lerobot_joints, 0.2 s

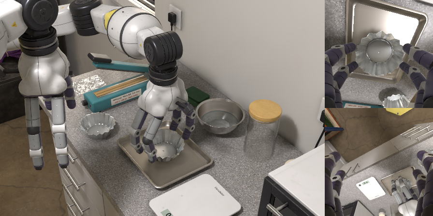R joints 129 16 -101 79 126 -98 -51, 665 -71 271, 0 0 -100, -38 92 0, 202, tips 29 -117 235, 29 116 235, -29 116 235, -29 -116 235. L joints 102 19 -90 61 -82 99 -75, 870 200 59, 0 0 -100, -47 -88 0, 125, tips 29 77 234, 29 -74 235, -29 -75 234, -29 76 234. Torso joints 512. Camera 1192 -824 987, -24 76 -60, 95 30 -1
{"right_j1.pos": 128.6, "right_j2.pos": 16.4, "right_j3.pos": -101.2, "right_j4.pos": 79.0, "right_j5.pos": 125.9, "right_j6.pos": -97.5, "right_j7.pos": -50.9, "right_grip.pos": 100, "right_thumb_x.pos": 29.5, "right_thumb_y.pos": -116.6, "right_thumb_z.pos": 234.6, "right_index_x.pos": 29.5, "right_index_y.pos": 116.4, "right_index_z.pos": 234.7, "right_middle_x.pos": -29.5, "right_middle_y.pos": 116.4, "right_middle_z.pos": 234.7, "right_ring_x.pos": -29.5, "right_ring_y.pos": -116.4, "right_ring_z.pos": 234.7, "left_j1.pos": 101.8, "left_j2.pos": 19.1, "left_j3.pos": -89.7, "left_j4.pos": 61.2, "left_j5.pos": -82.2, "left_j6.pos": 99.0, "left_j7.pos": -75.3, "left_grip.pos": 62, "left_thumb_x.pos": 29.5, "left_thumb_y.pos": 76.8, "left_thumb_z.pos": 234.4, "left_index_x.pos": 29.5, "left_index_y.pos": -74.3, "left_index_z.pos": 234.5, "left_middle_x.pos": -29.5, "left_middle_y.pos": -74.7, "left_middle_z.pos": 234.4, "left_ring_x.pos": -29.5, "left_ring_y.pos": 76.5, "left_ring_z.pos": 234.4, "t1.pos": 512.2}

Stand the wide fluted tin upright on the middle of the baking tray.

{"right_j1.pos": 128.6, "right_j2.pos": 16.3, "right_j3.pos": -101.2, "right_j4.pos": 79.0, "right_j5.pos": 125.9, "right_j6.pos": -97.6, "right_j7.pos": -50.9, "right_grip.pos": 100, "right_thumb_x.pos": 29.5, "right_thumb_y.pos": -116.6, "right_thumb_z.pos": 234.7, "right_index_x.pos": 29.5, "right_index_y.pos": 116.3, "right_index_z.pos": 234.7, "right_middle_x.pos": -29.5, "right_middle_y.pos": 116.3, "right_middle_z.pos": 234.7, "right_ring_x.pos": -29.5, "right_ring_y.pos": -116.3, "right_ring_z.pos": 234.7, "left_j1.pos": 101.5, "left_j2.pos": 19.3, "left_j3.pos": -89.8, "left_j4.pos": 61.5, "left_j5.pos": -82.4, "left_j6.pos": 98.6, "left_j7.pos": -75.2, "left_grip.pos": 55, "left_thumb_x.pos": 29.4, "left_thumb_y.pos": 73.3, "left_thumb_z.pos": 234.5, "left_index_x.pos": 29.5, "left_index_y.pos": -69.3, "left_index_z.pos": 234.5, "left_middle_x.pos": -29.5, "left_middle_y.pos": -68.7, "left_middle_z.pos": 234.4, "left_ring_x.pos": -29.5, "left_ring_y.pos": 69.5, "left_ring_z.pos": 234.4, "t1.pos": 512.3}
